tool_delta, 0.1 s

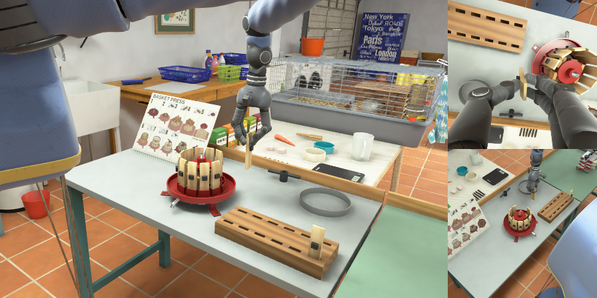R 97 355 1078, -4 100 1, -88 -4 47, 4, tips 0 -13 176, 15 13 178, -15 13 177. Base. Camera 1415, 1 34 94, 100 -4 0

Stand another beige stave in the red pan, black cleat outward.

R477555492500501464496t500527486i500479491m500480491 B500500500
